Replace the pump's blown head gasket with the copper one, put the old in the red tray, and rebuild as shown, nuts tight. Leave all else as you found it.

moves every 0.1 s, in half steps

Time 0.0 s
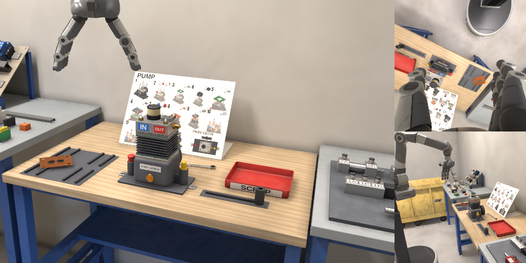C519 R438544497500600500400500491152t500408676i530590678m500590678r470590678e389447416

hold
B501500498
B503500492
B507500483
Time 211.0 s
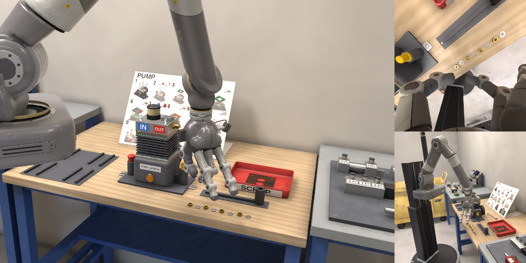C519 R503625502500600500550500413020t500477658i530624657m500521660r470624657e472469466

R507546493501542499500
R504546496500538500500
R501540499499534499500
R500530500499528499500
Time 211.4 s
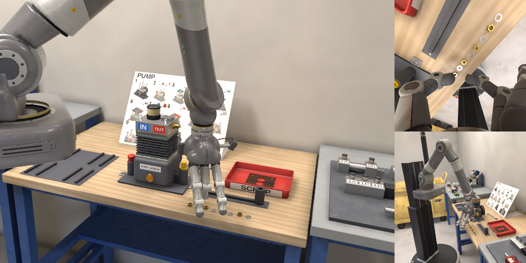C519 R504635501500600500521500402020t500477658i530624657m500521660r470624657e476475473

R500520500500518500500
R500512500501510499500
R499506499
hold
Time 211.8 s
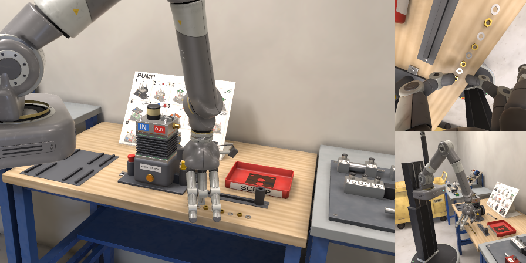C519 R504638501500600500512500401020t500477658i530624657m500521660r470624657e477477476

R500500500500500500500
hold
hold
hold
hold
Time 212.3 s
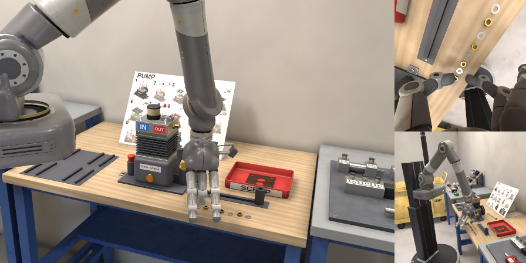C519 R504638501500600500512500401020t500477658i530624657m500521660r470624657e477477476

R500518500
R500534500499500501500
R500532503
R501522501
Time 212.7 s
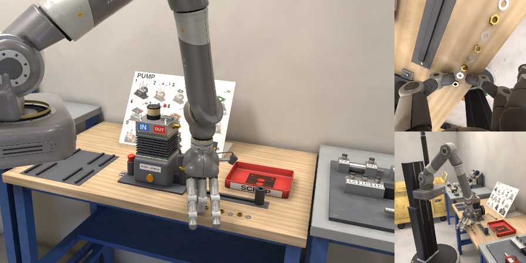C519 R505644501500600500512500401020t500477658i530624657m500521660r470624657e480481478

R500512497
hold
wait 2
Rt500505500m500495500
hold
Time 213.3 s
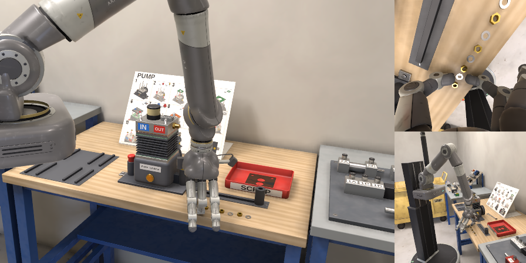C519 R504645501500600500512500401019t500478657i530624657m500520660r470624657e481482479

Rt500505500
Rt500504500m500495500
hold
Rt500503500m500496500
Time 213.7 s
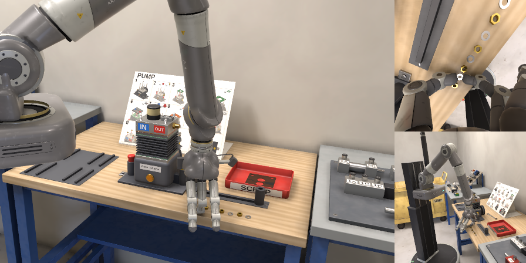C519 R505645501500600500512500401008t500483658i530624657m500514660r470624657e480482479

Rt500499500m500499500
Rt500500499i500498502m500497498r500497502
Rt500502498i500493506m500495497r500493506
Ri500493506r500492506
R499492501t500503499i500492506m500494498r500492506
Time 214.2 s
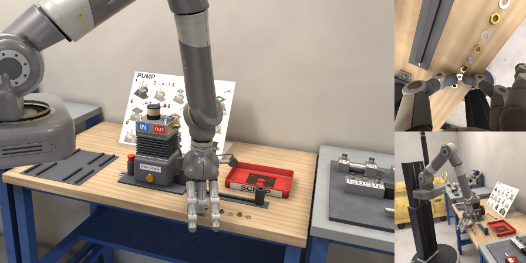C519 R505645501500600500512500401008t500482657i530619662m500513660r470619662e481482479

R499478501i500492506r500492506
R500456500500492500500i500492506r500492505
R501436499500476500500t500504498i500492505m500494497r500492505
R501418499500462500500i500492505r500492505e470446440
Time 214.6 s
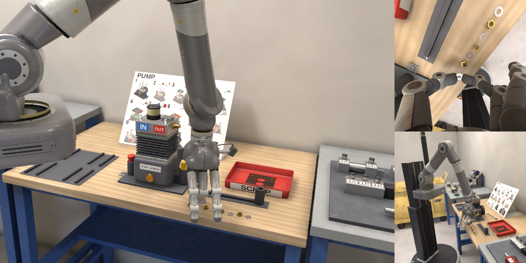C519 R505636501500600500520500402007t500482658i530610669m500513660r470609668e476475474

R500404500501452501500i500492505r500493504e463442431
R500394500500448503500i500492505r500493504e453442433
R497392503499446501500i500493504r500493504e448446439
R489396512499444501500
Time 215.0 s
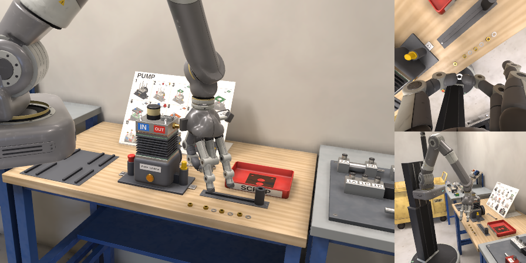C519 R504613501501600500556499417007t500482658i530600674m500513660r470600673e465462460

R478400524500440503500r500494503
R466410540500438503500
R454424553500438503500
R442440563500440503500
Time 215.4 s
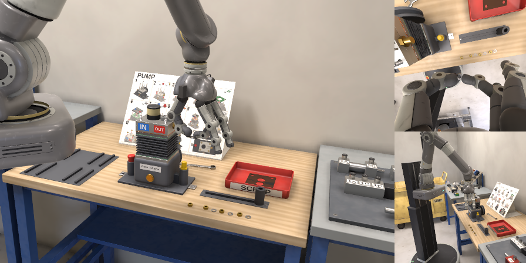C519 R497592509501600500588499452007t500482658i530598675m500513660r470595676e452453456

R435454571500444503500
R434462572500448503500e482492511
R438466571501452501500e488494510
R450484555501462501500e499500513
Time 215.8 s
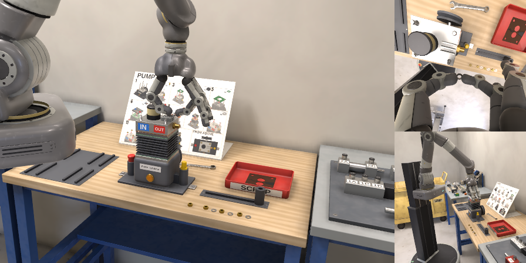C519 R483583525500600500600500492007t500482658i530598675m500513660r470594676e446450459

R469512534501476501500
R487528518501488501500
R496522504
R500512500
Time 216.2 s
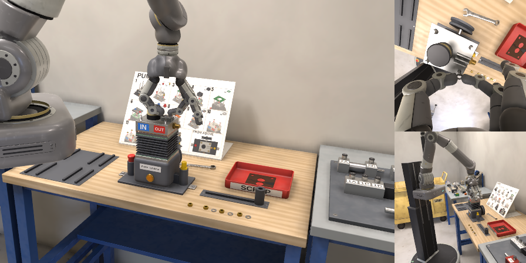C519 R479587530500600500600500503007t500482658i530598675m500513660r470594676e450452461

R500506500
hold
hold
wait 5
R500502500
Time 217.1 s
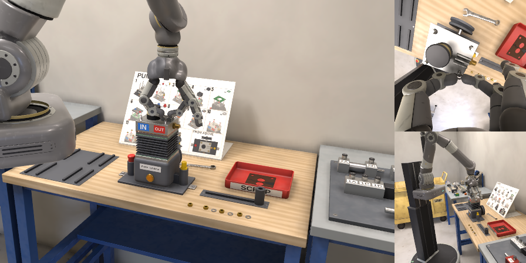C519 R479588530500600500600500503007t500482658i530598675m500513660r470594676e450453462

R500506500
R500508500
R500508500
R500508500
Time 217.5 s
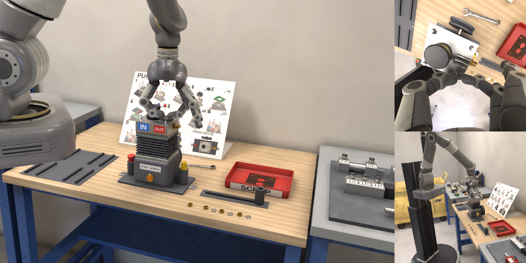C519 R479589530500600500600500503007t500482658i530598675m500513660r470594676e451453462

R500510500
R500512500
R500512500
R500510500
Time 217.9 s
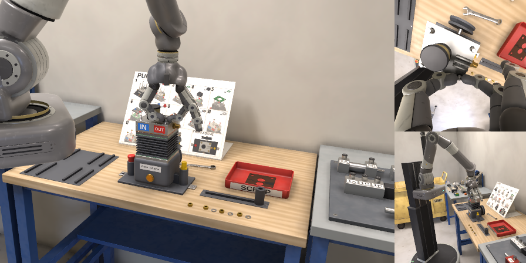C519 R479591530500600500600500503007t500482658i530598675m500513660r470594676e453454463

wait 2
R500500500
hold
Rt500503499i500499500m500496498
Rt500501499m500498499
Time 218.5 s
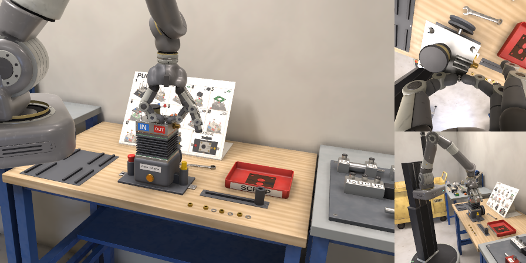C519 R479592530500600500600500503007t500482658i530597675m500513660r470594676e453454463

Rt500499500i500501500m500501500
Rt500498500i500501500m500502500
Rt500496500m500504500
Rt500495500i500512493m500508500r500514493
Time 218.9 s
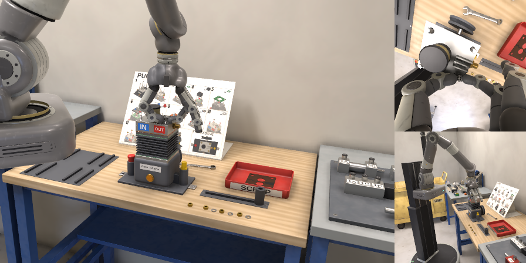C519 R479592530500600500600500503011t500480658i530598675m500515660r470594676e453454463

Ri500515491r500517491
Ri500515490m500504500r500517490
Ri500512491r500516489
Ri500512491r500513490
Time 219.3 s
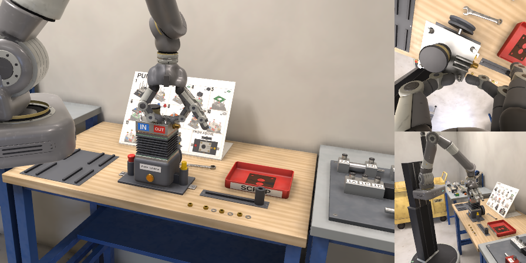C519 R479592530500600500600500503021t500477658i530615665m500521660r470615665e453454463

R500498500i500509493r500509493
R500484500r500505496
R501468499500502500500i500502498
R507454493497506500500
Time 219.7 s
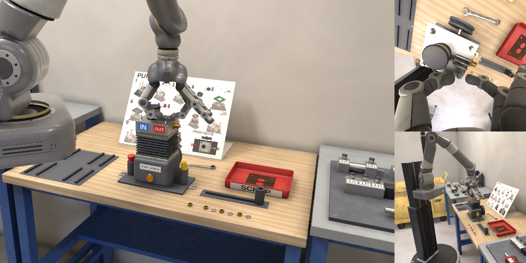C519 R479589530500600500600500503021t500476658i530624658m500521660r470624658e450453462

R516450485499512501500i500501499
R538482467500528500500i500503497r500501499
R560520449500544500500
R568544443500550500500e538518486
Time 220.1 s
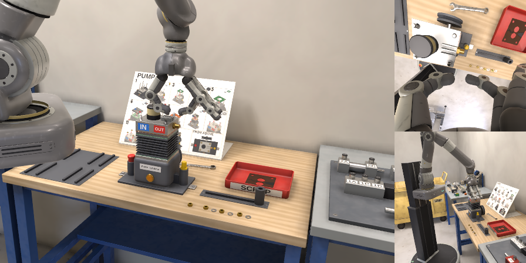C519 R487585522500600500598500482021t500476658i530622659m500521660r470623658e448451459

R567550442500548500500r500502498
R564552442500548500500
R565552443499548499500
R564556445499550499500
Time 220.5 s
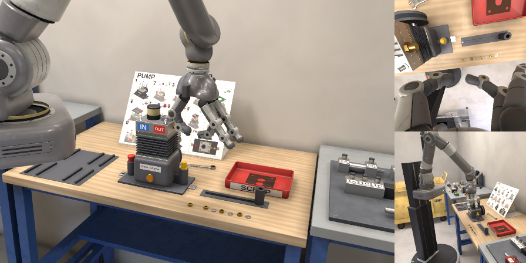C519 R502596509499600500584501446021t500476658i530622659m500521660r470623659e458457457

R559560448500552497500
R549570455500554497500
R540580466500554497500
R530590476499554499500e553548525
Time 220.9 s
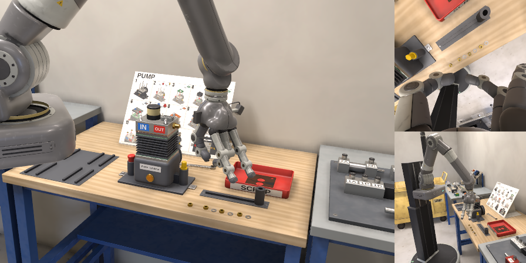C519 R513612499499600500555500417021t500476658i530622659m500521660r470623659e469465458

R519592485500552497500e551552530
R507586493500544497500
R501572499500536497500
R499554501500526497500
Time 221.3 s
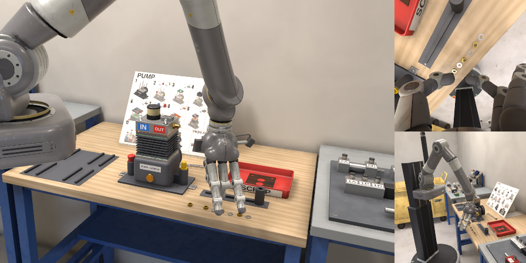C519 R516631497499600500523500403021t500476658i530622659m500521660r470623659e479476465

R499538501500518497500
R499524501499512499500
R499516501500508500500
R501508501
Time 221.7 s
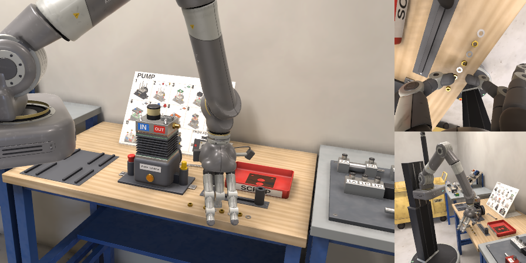C519 R515638497499600500512500401021t500476658i530622659m500521660r470623659e482480469

hold
hold
hold
hold
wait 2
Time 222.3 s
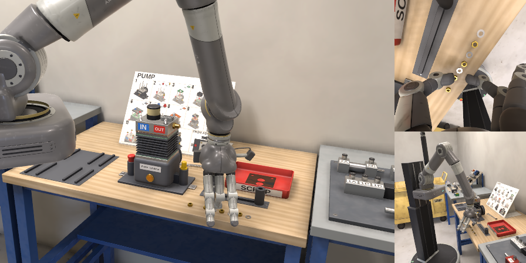C519 R515638497500600500512500401021t500476658i530622659m500521660r470623659e482480469

R500518500
R500534500
R500534500
R499524501
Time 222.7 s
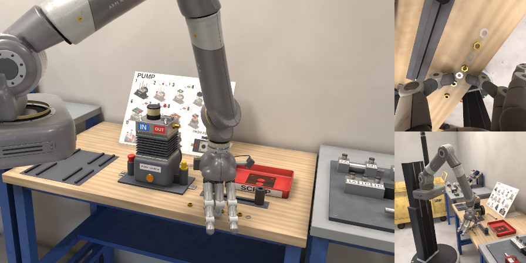C519 R515644497499600500512500401021t500476658i530622659m500521660r470623659e484484471

hold
R500502500
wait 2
Rt500505500i500503498m500495500r500502498
hold
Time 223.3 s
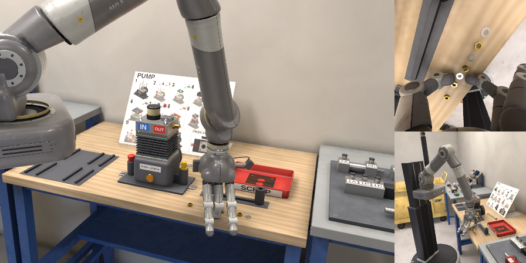C519 R515645497500600500512500401017t500479657i530623658m500519660r470623659e485485472

hold
Rt500503500m500496500
Rt500503501m500496501
Rm500496501
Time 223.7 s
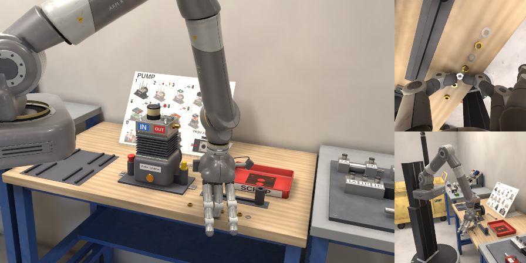C519 R515645497500600500512500401008t500482658i530625657m500514660r470622659e485485472

Rt500504500m500495500
Rt500500499m500499499
Rt500502498i500496503m500496497r500500499
Rt500503498i500493506m500494497r500495504
R501494499i500492506r500492506
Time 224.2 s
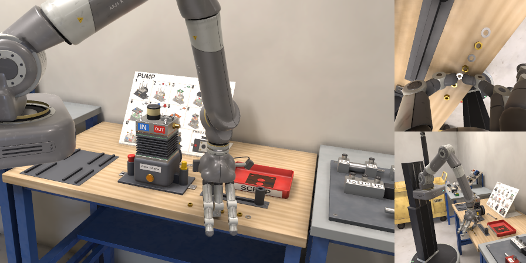C519 R515645497500600500512500401008t500482658i530621660m500513660r470618663e485485472

R501480499i500492506r500493505
R500458500500494500500i500492506r500496503
R499438501500482500500i500492505e476458467
R499422501500470500500i500492505r500501499
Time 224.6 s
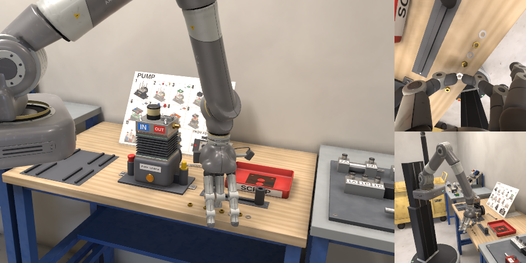C519 R515636497500600500518500402007t500482658i530611667m500513660r470608670e481479468

R501408499500462500500i500492505
R500398500500458500500i500492505
R500396500500458503500i500492504
R497396503500456503500i500492504e451452453
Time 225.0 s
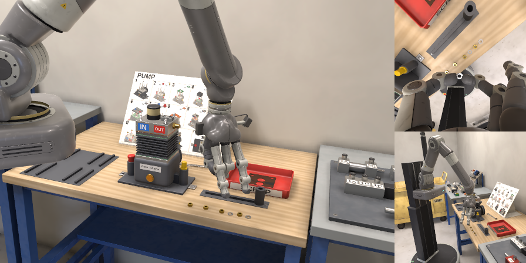C519 R515614497501600500548500412007t500482658i530601673m500513660r470604673e470466458

R492398509500454503500e449454461
R478404521499452501500i500496502r500504497e447458475
R465414538499448501500
R451432553500448503500
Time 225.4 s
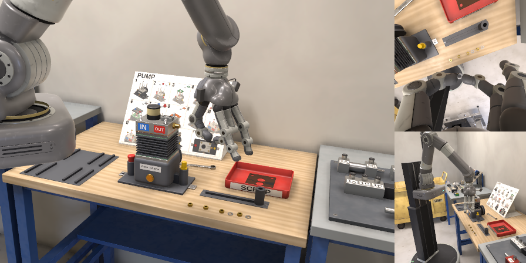C519 R511593502501600499577499436007t500482658i530595676m500513660r470602674e457456453

R441450565500450503500
R432464571500454503500
R428474575501456501500
R428478575501458501500
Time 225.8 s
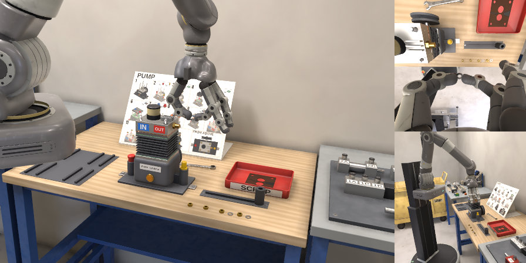C519 R497583517500600500595500468007t500482658i530595676m500513660r470601674e450452456

R430478574499458501500e491498519
R431478575500458500500e497500519
R431478575501458501500
R430478574500456503500
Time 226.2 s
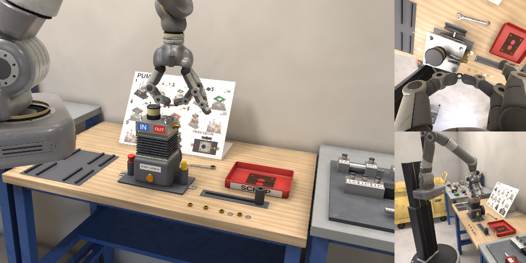C519 R481578534500600500600500501007t500482658i530595676m500513660r470601674e448451461

R430480574501456501500
R436498567501462501500
R446524556500468500500
R465544538500478500500
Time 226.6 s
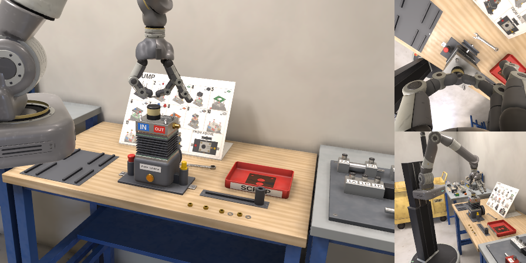C519 R467578549500600499595500531007t500482658i530595676m500513660r470601674e450454469

R484548518501490501500
R494538503e525518512
R499524499
R501512499
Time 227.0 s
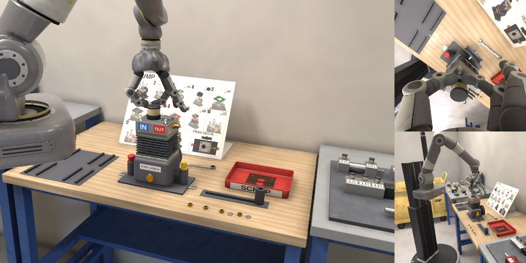C519 R465587552500600500594500535007t500482658i530595676m500513660r470601674e455458474

hold
R501502499
hold
R500500500
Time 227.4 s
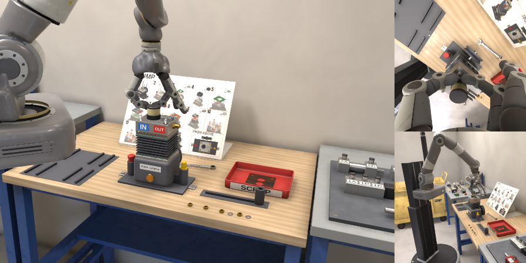C519 R465588552500600500594500535007t500482658i530595676m500513660r470601674e456458474

hold
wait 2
R501502499
hold
R501504499
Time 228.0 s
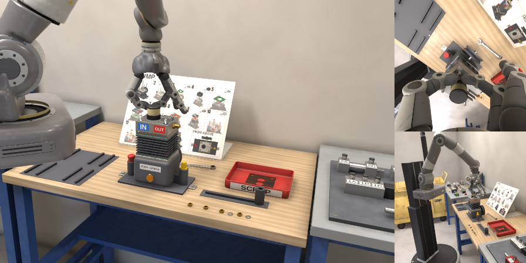C519 R465588551500600500594500535007t500482658i530595676m500513660r470601674e456458474

R501506499
R500508500
R500508500
R500510500
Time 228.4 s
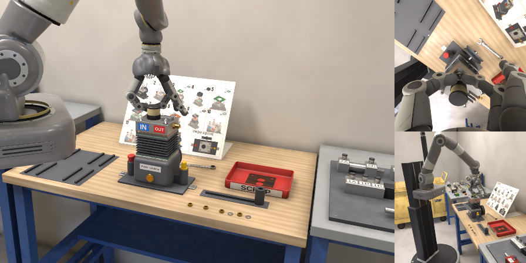C519 R465590551500600500594500535007t500482658i530595676m500513660r470601674e457459474

R500510500
R500510500
R500510500
hold
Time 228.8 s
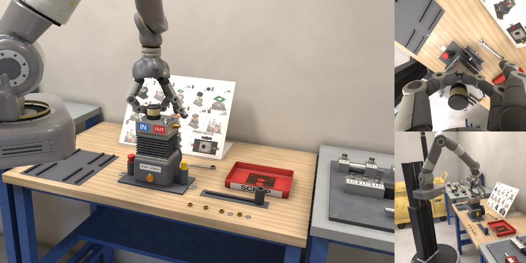C519 R465592551500600500594500535007t500482658i530595676m500513660r470601674e458460475

hold
hold
Rt500502499m500497498r500503498
R500500500t500500499m500499500r500501500
Rt500498500m500502500
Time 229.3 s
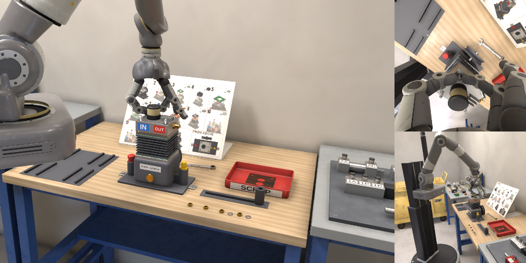C519 R465592551500600500594500535008t500482658i530595676m500513660r470600675e458460476

Rt500497500m500503500
Rt500496500i500502499m500506500r500502499
Rt500496500i500514492m500507500r500512492
Ri500517491r500515489
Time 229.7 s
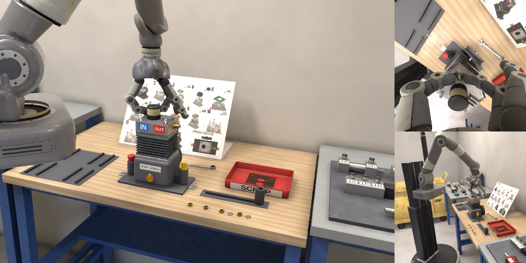C519 R465592551500600500594500535016t500478658i530599674m500518660r470606672e458460476

Ri500521487r500510493
Ri500516489r500514489
Ri500511491
R500492500i500506495r500509492
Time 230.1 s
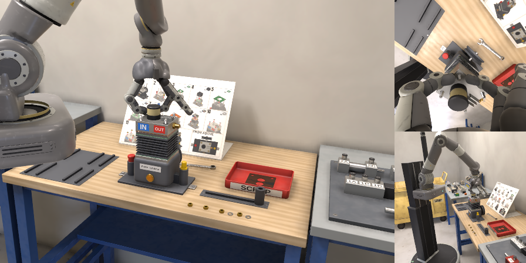C519 R465592551500600500594500535021t500477658i530621660m500521660r470620661e458460476

R500476500
R503454497r500503497
R505436494500502500500r500504496
R520434481500512500500
